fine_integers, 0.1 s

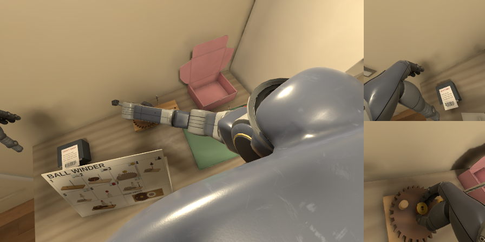R 563 -88 65, 5 13 -99, 58 -81 -8, 27, tips 15 25 124, 24 68 125, 6 67 125, -10 43 56, -22 42 51. L 508 289 390, 0 0 -100, -100 0 0, 96, tips 15 12 123, 21 -106 124, 4 -106 125, -13 -107 122, -28 -104 102. Base. Head -33 62. Camera 88 -34 796, 39 -26 -88, -55 -84 0
56324,-8751,6516,-28849,-9253,-1268,2733,1491,2510,12413,2395,6769,12548,588,6716,12476,-974,4312,5581,-2195,4172,5081,50797,28937,39040,22185,-22200,-3,9600,1506,1199,12309,2109,-10566,12423,400,-10620,12530,-1254,-10690,12154,-2814,-10437,10222,0,0,0,-5769,10807

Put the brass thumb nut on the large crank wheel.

56352,-8736,6596,-25642,-15833,-970,3121,1415,2280,12417,2393,6866,12544,587,6881,12471,-987,4267,5610,-2142,4131,5167,50804,28933,39032,22201,-22208,-12,9600,1506,1199,12309,2109,-10566,12423,400,-10620,12530,-1254,-10690,12154,-2814,-10437,10222,5,4,2,-5763,10805
